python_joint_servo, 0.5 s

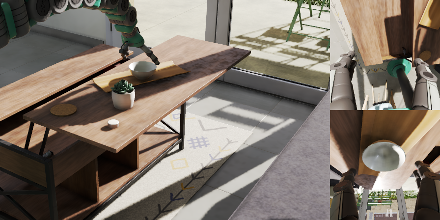R joints 4 28 -5 6 -1 14 -86, 968 -156 735, 50 3 -86, -6 100 0, 126, tips 0 -75 146, 12 74 147, -12 74 147. L joints -1 18 0 9 -1 30 79, 756 209 954, 0 0 -100, -20 -98 0, 126, tips 0 75 145, 12 -74 147, -12 -74 147. Camera -512 -1242 1450, 74 48 -46, 55 -83 2
right.servo_j([0.072, 0.482, -0.096, 0.103, -0.013, 0.253, -1.504])
right.gripper.move(0.126)
right.move_thumb(0.000, -0.075, 0.146)
right.move_index(0.012, 0.074, 0.147)
right.move_middle(-0.012, 0.074, 0.147)
left.servo_j([-0.018, 0.307, 0.007, 0.163, -0.009, 0.523, 1.378])
left.gripper.move(0.126)
left.move_thumb(0.000, 0.075, 0.145)
left.move_index(0.012, -0.074, 0.147)
left.move_middle(-0.012, -0.074, 0.147)

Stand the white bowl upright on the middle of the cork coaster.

right.servo_j([0.063, 0.540, -0.089, 0.040, -0.048, 0.280, -1.503])
